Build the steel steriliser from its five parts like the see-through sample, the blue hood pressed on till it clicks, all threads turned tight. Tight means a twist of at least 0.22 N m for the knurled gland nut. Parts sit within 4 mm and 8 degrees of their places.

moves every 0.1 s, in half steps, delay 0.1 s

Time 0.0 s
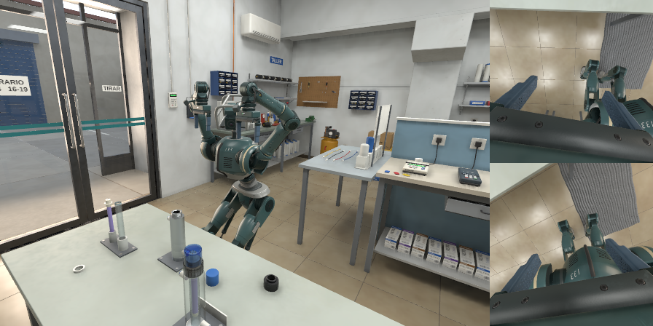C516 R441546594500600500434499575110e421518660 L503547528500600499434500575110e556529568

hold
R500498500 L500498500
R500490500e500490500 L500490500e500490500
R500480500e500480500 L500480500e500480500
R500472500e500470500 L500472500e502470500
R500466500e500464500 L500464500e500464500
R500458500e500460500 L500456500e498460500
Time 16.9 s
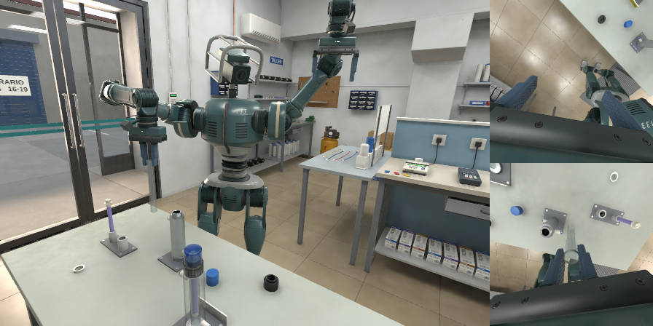C516 R421557454499600500401499515022e369500507 L573485471500600499401500515110e588467535

R587466482e560472454
R569486486e547484466
R549500489e532494475
R524504496e515498489
R506502499
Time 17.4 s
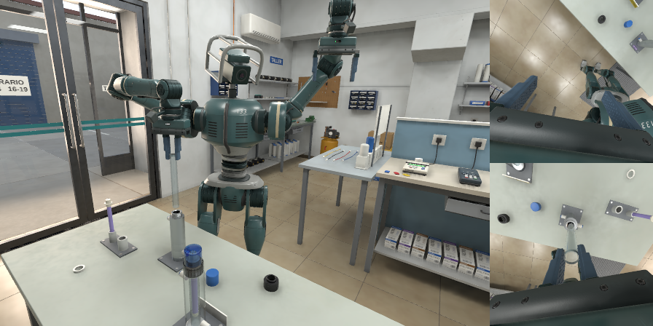C516 R443550450499600500401499515022e383494496 L573485471500600499401500515110e588467535

hold
hold
R498506500
R498516500
R498522500
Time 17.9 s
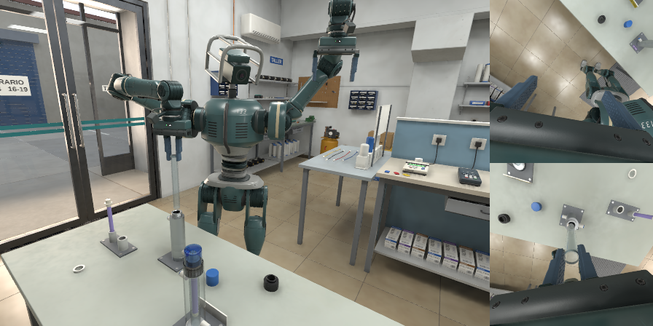C516 R443552450499600500401500515022e384494495 L573485471500600499401500515110e588467535

R498524500
R500532500
R500542500
R500560500
R500576500
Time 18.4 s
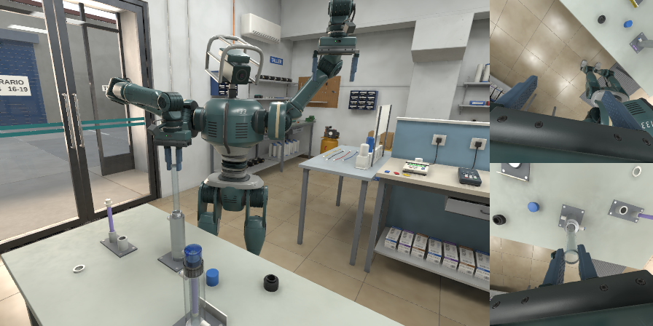C516 R442561450499600500401500515022e383498494 L573485471500600499401500515110e588467535

R500584500e497530488
R500586500e501532486
R500586500e501534486
R500580500
R500566500
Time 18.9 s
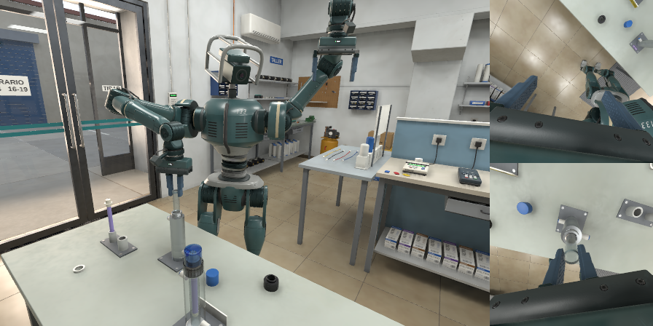C516 R442585450500600500401500515022e383507490 L573485471500600499401500515110e588467535

R500548498
R500538500
R500528500
R500514500
R500504500
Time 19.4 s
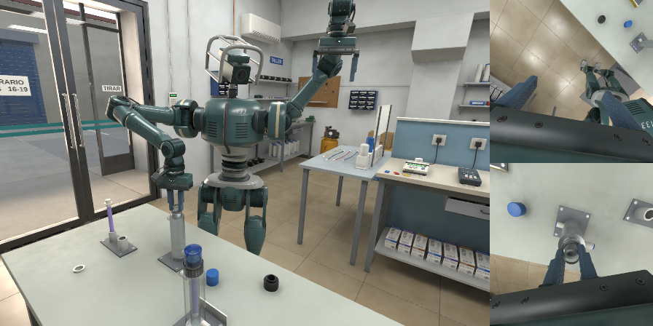C516 R442596450500600500401500515022e384514487 L573485471500600499401500515110e588467535

hold
hold
R500500500498500500520
hold
hold
hold
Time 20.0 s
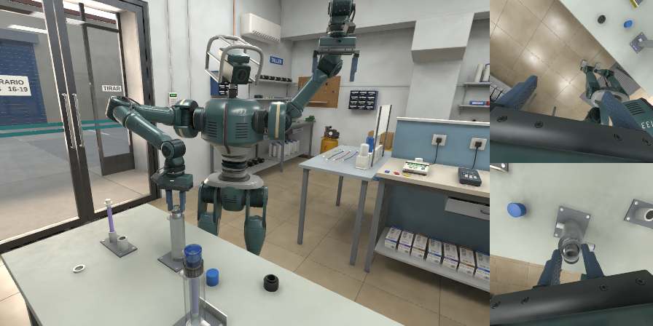C516 R443596450500600499401500515038e384514487 L573485471500600499401500515110e588467535

hold
hold
R500482500
R498462498500502500510
R486444497500506500500
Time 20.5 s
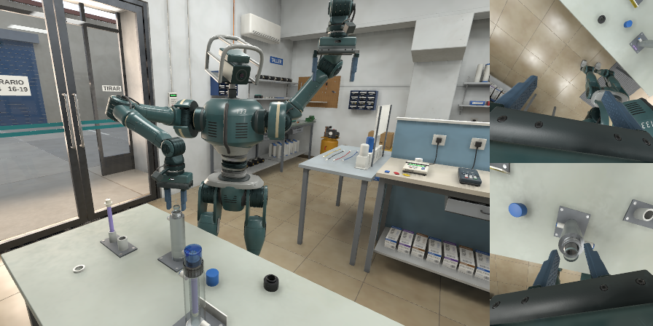C516 R442594450500600499401500515042e384513487 L573485471500600499401500515110e588467535

R467438493500512500500e478468526
R436470486500518500500e465484533
R410506478500522500500e457508534
R399528477500522500500e455520534
R397534477500520500500e461522532
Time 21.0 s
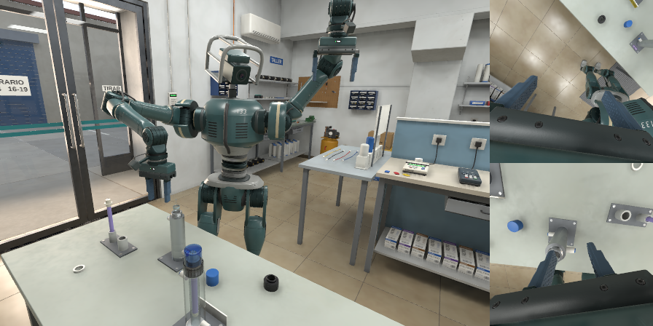C516 R427586446500600499405500530052e376509495 L573485471500600499401500515110e588467535

R399534477500520500500e467522529
R401532475500520500500e472520527
R401532477500520500500
R399532477500520500500
R399532477500520500500
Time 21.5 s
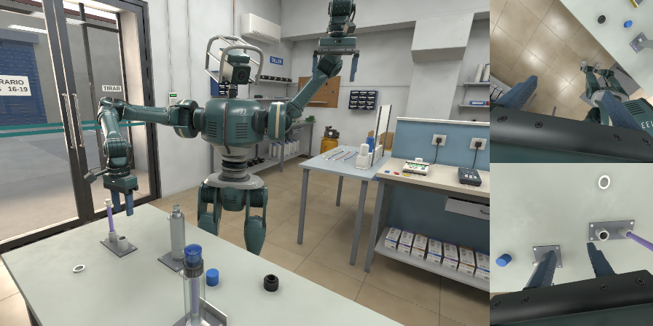C516 R399596439501600499412501548052e367516502 L573485471500600499401500515110e588467535

R401532477500520502500
R403532477500520502500
R403532477500520500500
R410538478500520500500
R422544483498518500500
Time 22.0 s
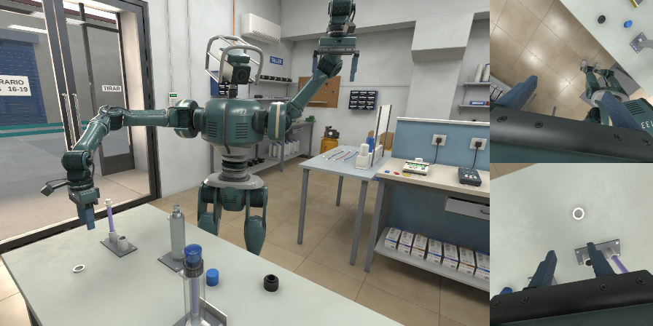C516 R371605433501600500423501564052e365524503 L573485471500600499401500515110e588467535

R449544489498510502500
R475538494
R494522497
R498508498500500500500
hold
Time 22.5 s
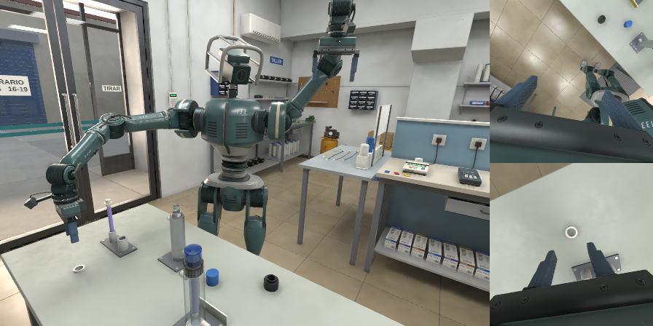C516 R362614430500600499427501569052e368531500 L573485471500600499401500515110e588467535

hold
hold
R500508500e502502498 L500510500e500508500
R500524500e502518498 L500524500e500524500
R502540500e500536500 L500538500e502538500
R502550500e502544498 L500548500e504544502
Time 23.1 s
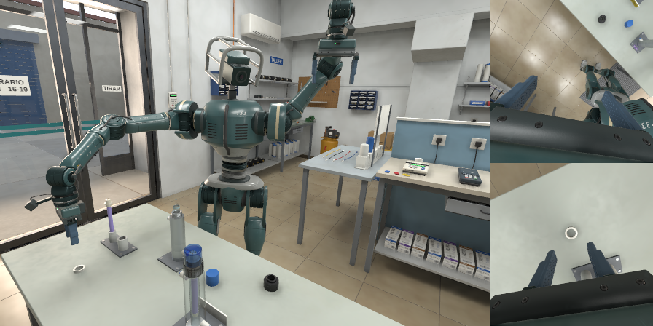C516 R362617430501600499427501569052e368533499 L573488471500600499401500515110e588469535

R500548500e502544498 L500550500e504544502
R500542500e500542500 L500544500e502542500
R500540500e500540500 L500540500e500540500
R500538500e500540500 L500538500e498538500
R500532500e498536502 L500532500e496536498
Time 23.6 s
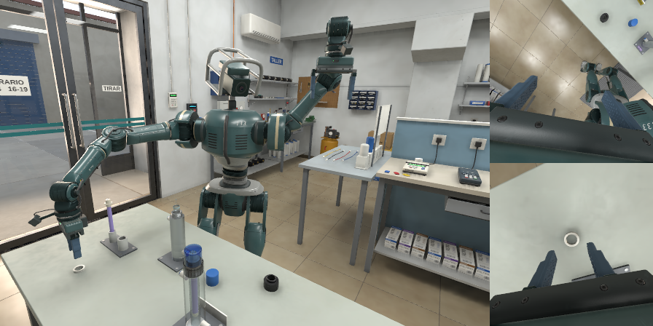C516 R362630430501600499427501569052e369545499 L573501471500600499401500515110e589481535

R500518500e496524502 L500518500e494528497
hold
hold
hold
hold
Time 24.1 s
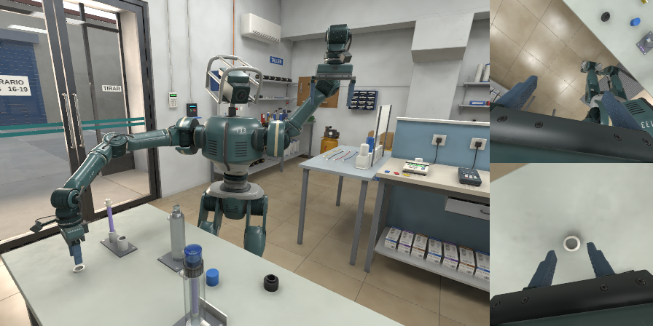C516 R362634430501600499427501569052e368550500 L573505471500600499401500515110e588487535

R500502500
R500508500
R502520500
R502530500
R502538502
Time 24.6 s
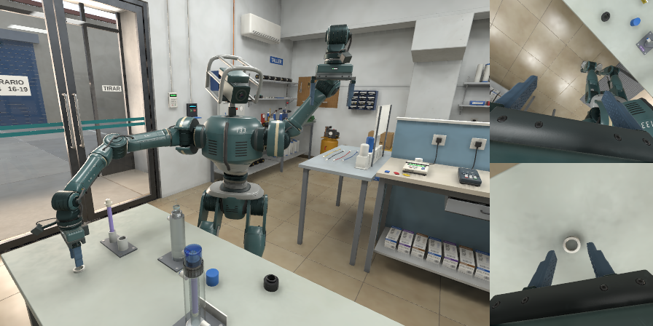C516 R362637430501600499427501569052e369552499 L573505471500600499401500515110e588487535

R500538502
R500532500
R500518500
R500508500
hold
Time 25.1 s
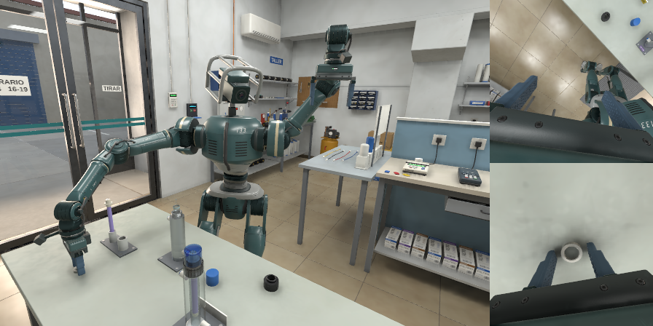C516 R362645431501600500427501569052e371557498 L573505471500600499401500515110e588487535

hold
hold
R500500500500500500477
hold
hold
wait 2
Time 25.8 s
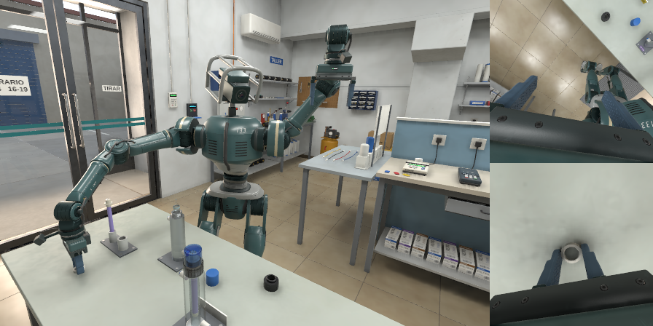C516 R362645431501600499427501569033e371557497 L573505471500600499401500515110e588487535

hold
R500490500500500500496
R502474500
R510454501
R529438507
R547432512
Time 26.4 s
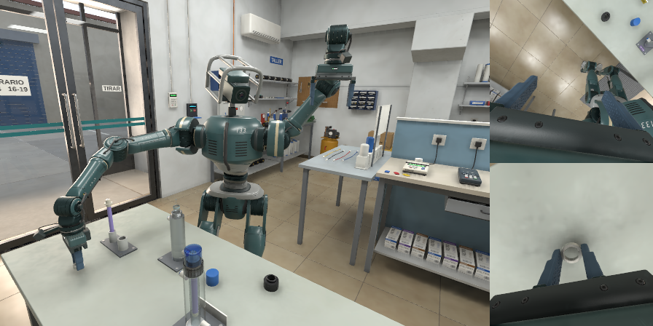C516 R363639431501600499427501569033e369553499 L573505471500600499401500515110e588487535

R568434516
R578440517
R582442518e497454510
R582444518
R584442520
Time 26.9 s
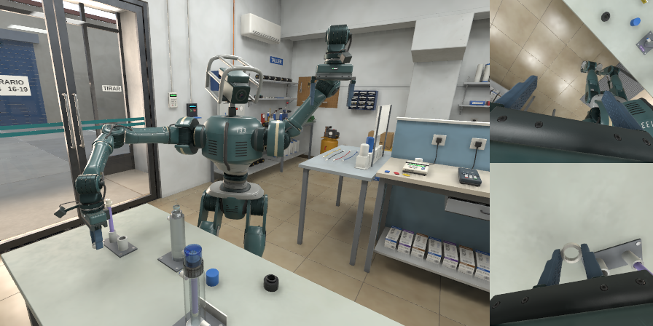C516 R381621435500600499427501569033e365541504 L573506471500600499401500515110e588487535

R582442518
R582444518
R584444518
R584442518
R582442518e523464486
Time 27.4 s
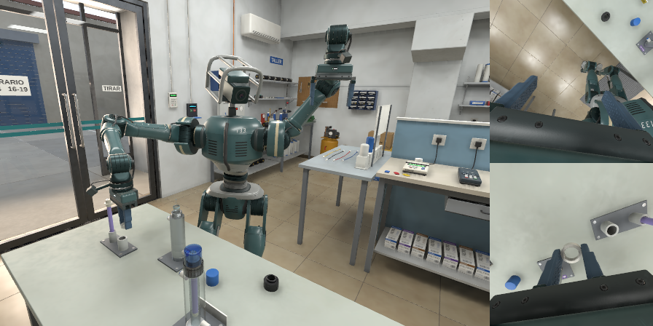C516 R404605441500600499427500569033e367531503 L573505471500600499401500515110e588487535

R582444518e527460485
R584444520e531462483
R584446520e532468481
R584454518e536470479
R584470518e540474476
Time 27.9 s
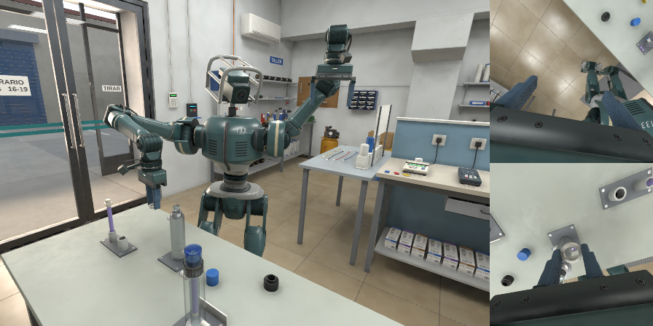C516 R427590447500600499427500569033e375521499 L573505471500600499401500515110e588487535

R568492516
R541516510
R518522504500500498500
hold
hold
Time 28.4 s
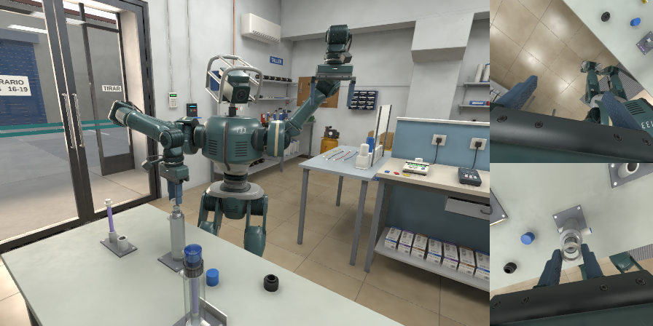C516 R442589450500600500427500569033e383519493 L573506471500600499401500515110e588487535

hold
R500508498
R500514498
R500516498
R500516500
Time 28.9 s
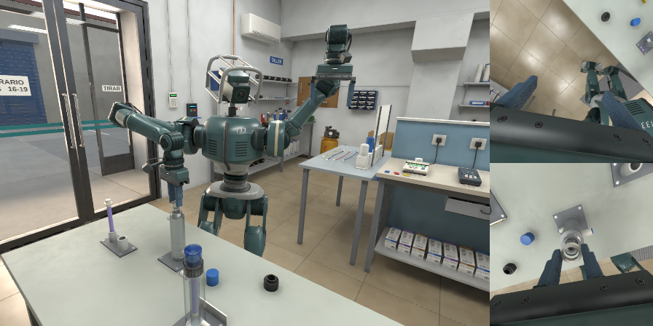C516 R442591450500600500427500569033e383520493 L573505471500600499401500515110e588487535

R500518500
R500520500
R500522500
R500520500
R500512500
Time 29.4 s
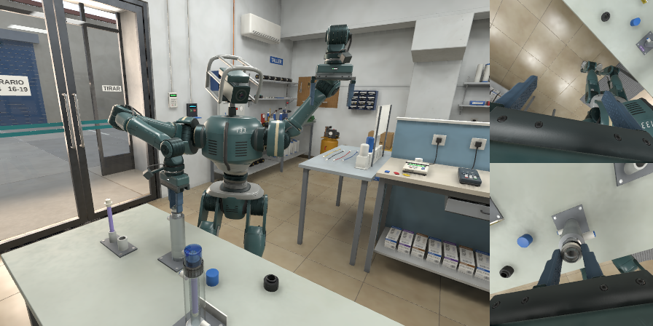C516 R442596450500600500427500569033e383522491 L573505471500600499401500515110e588487535

R500504500
hold
hold
R500500500500500500519
hold
hold
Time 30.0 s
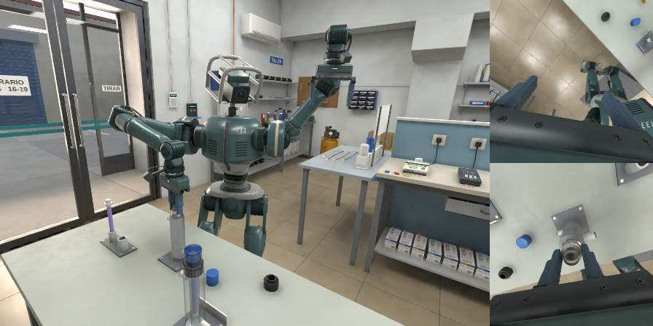C516 R442597450500600500427500569036e383523491 L573505471500600499401500515110e588487535

hold
hold
hold
R500488500
R500474500
R500460500
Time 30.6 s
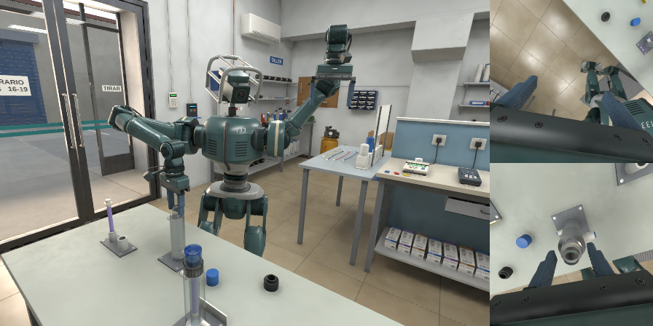C516 R442596450500600500427500569052e383522491 L573506471500600499401500515110e588487535

R500452500e501474512
R500456500
R500468500
R500486500
hold
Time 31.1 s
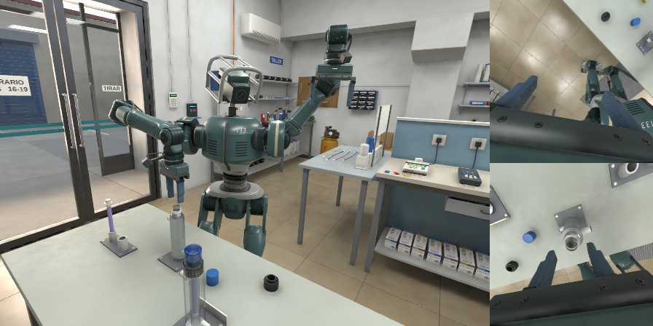C516 R442586450500600499427500569052e383517494 L573506471500600499401500515110e588487535

R500500500
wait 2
B500502499
B500506497
B500511495
B500515493
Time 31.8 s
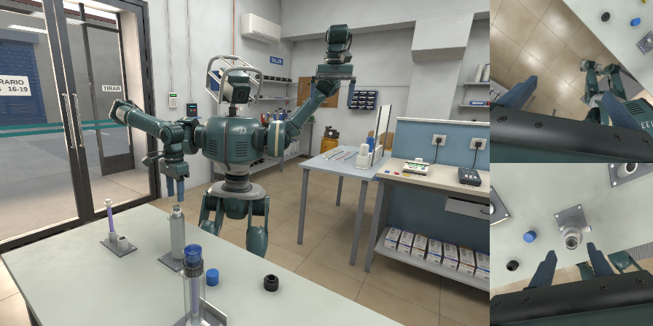C516 R443585450500600500428500569052e384517494 L573505471500600499401500515110e589487534

B500519491
B500523489
B501525488
B501528487
B501531486
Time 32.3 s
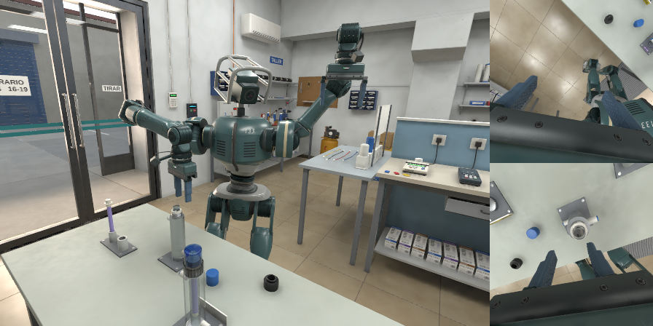C516 R450585450500600500430500572052e393517496 L581505466500600499402500519110e599487529

B500534484
B500535483
B501536483
B501536483
B501536483
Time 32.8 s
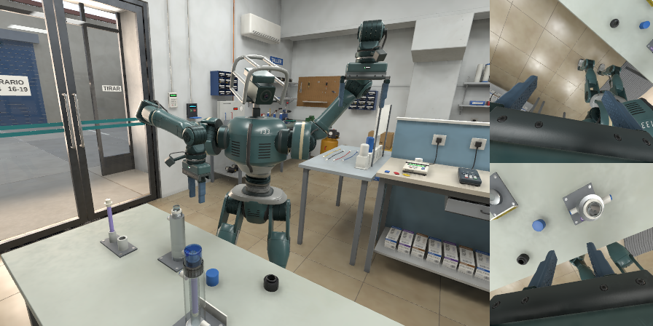C516 R462585448500600500435500576052e408517498 L594505456500600499403500525110e616487518

B501537483
B500536483
B500534483
B501532484
B501530486
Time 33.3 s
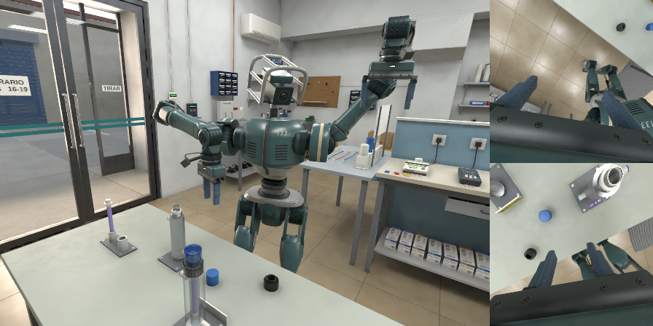C516 R475585446500600500440500580052e424517500 L607506445500600499405500531110e633487506

B500528488
B500524489
B500520490
B500516492
B500512494
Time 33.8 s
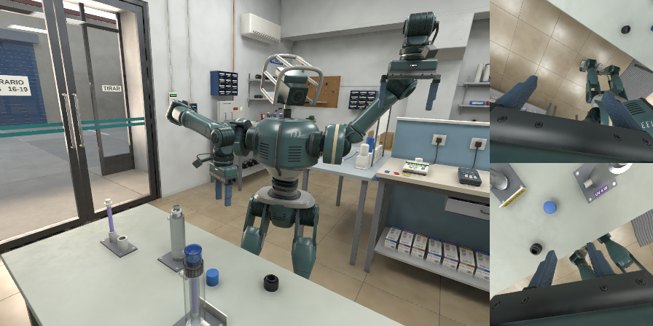C516 R484585444500600500444500583052e436517500 L616506437500600499407500536110e645487496

B501509496
hold
hold
hold
hold
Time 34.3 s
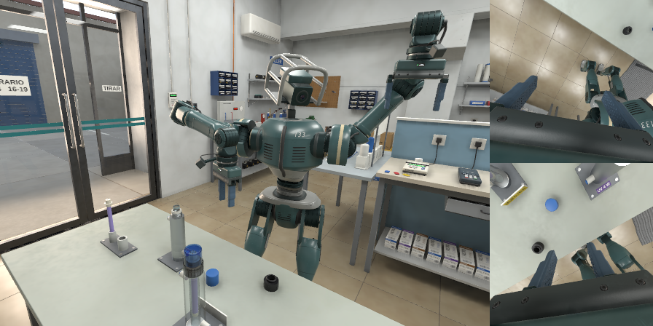C516 R487585443500600500445500583052e439517500 L619506434500600499407500537110e648487493

hold
hold
hold
R502502500500500500513
R508508495500494500500
R517518488500488500500
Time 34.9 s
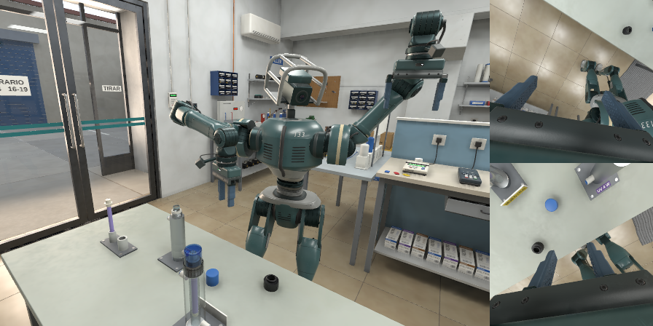C516 R487585443500600500445500583052e439517500 L618505435500600499407500537110e648487493

R528530479500480500500
R538540474500472500500
R544546472500468500500
R547548469500464500500
R547548467500464500500
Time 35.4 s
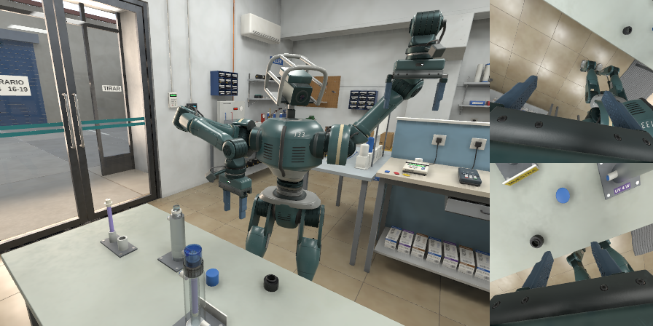C516 R495594438500600500428500570065e445523490 L618505435500600499407500537110e648487493

R549550467500466500500
R547550467498466500500
R547550469498466500500
R547548469500466500500e549532465
R547548467500466500500e553532467
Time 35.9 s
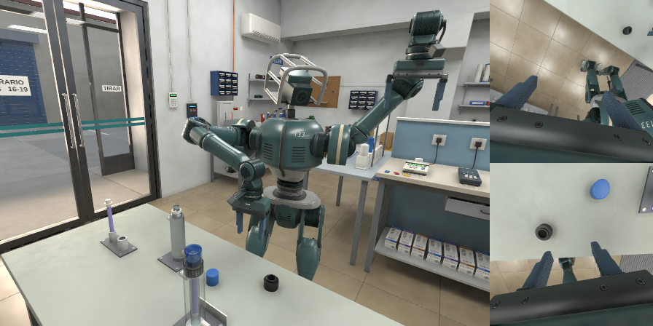C516 R507607429500600500410500545065e457533478 L618505435500600499407500537110e648487493

R547548467500466500500
R545550470500466500500
R542556472498466498500
R534556477498472498500
R523550486500484500500
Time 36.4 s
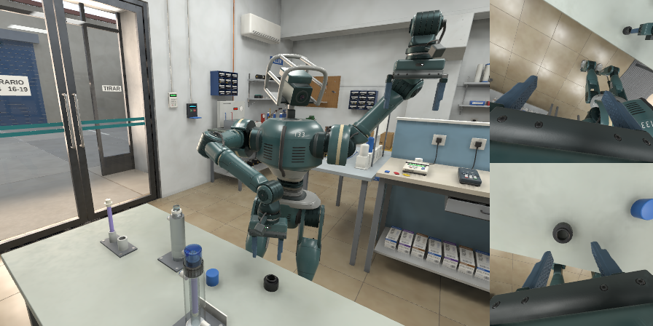C516 R521622420500600500401500510065e471544471 L618505434500600499407500537110e648487493

R511540493
R504522498
R500506498498500500500
hold
hold
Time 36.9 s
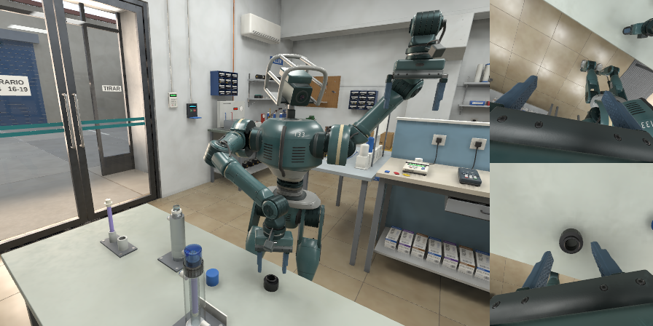C516 R524631418500600500400500503065e476550469 L618505435500600499407500537110e648487493

R500514500
R500530498
R500544498
R500550498
R500542500
